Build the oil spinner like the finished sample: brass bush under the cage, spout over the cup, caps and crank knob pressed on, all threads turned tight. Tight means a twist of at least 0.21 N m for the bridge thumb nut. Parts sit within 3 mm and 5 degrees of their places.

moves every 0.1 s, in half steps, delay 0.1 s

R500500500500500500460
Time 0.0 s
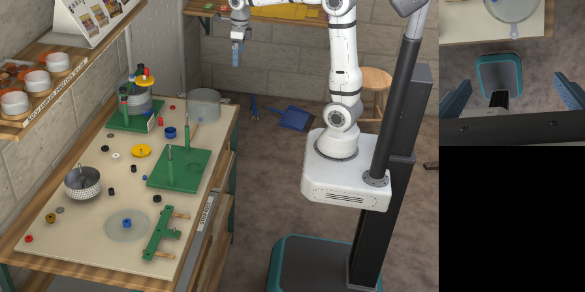C537 R520719678501600499521500598110e595638628

R495504497500500500460
R486512493500500500460
R468528487
R450544479500500500460
R430560471
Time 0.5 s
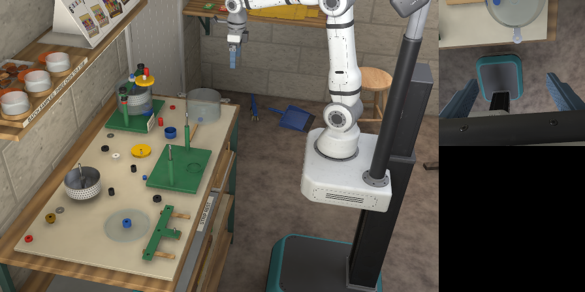C537 R516723676501600499521500598087e593639628

R416572464
R409580459
R406580458
R406580458
R406580458500502502500
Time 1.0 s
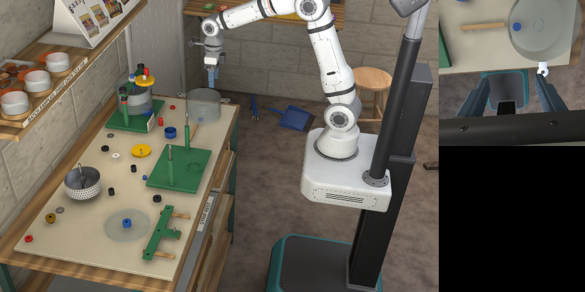C537 R494741666501600500521500598060e575645633

R405582460
R405582460
R407582460
R406580458
R413574462
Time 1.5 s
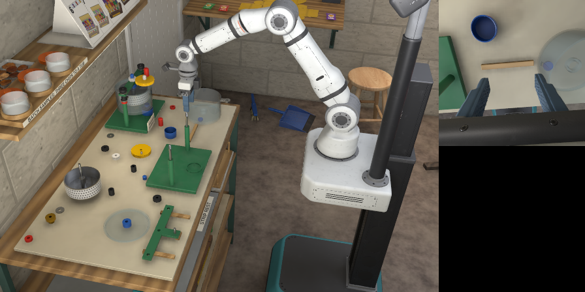C537 R471762656501600500522500598060e552658634

R423566466
R441548476
R462532484
R480516492
hold
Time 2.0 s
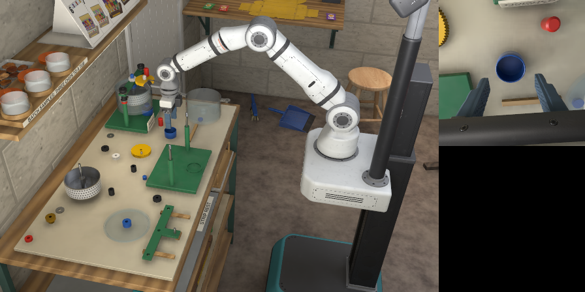C537 R456775649501600500522500598060e536672633

R498500498500500502500
R500498500
hold
hold
hold
R500510502
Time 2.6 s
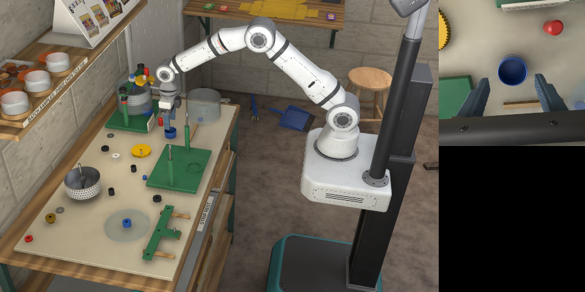C537 R455776649500600500522500598060e535673632

R500524502
R500542502
R498552502
R500546500
R500532500
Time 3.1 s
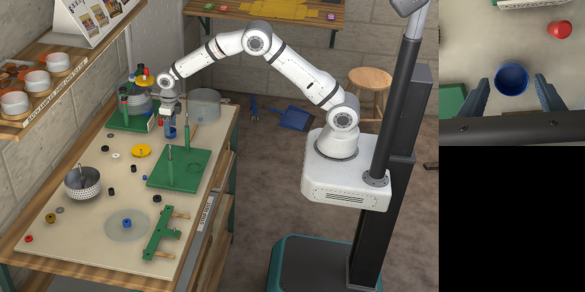C537 R455784649500600500522500598060e533676633

R502514500
hold
R500500500
hold
hold
R500498500500500500482
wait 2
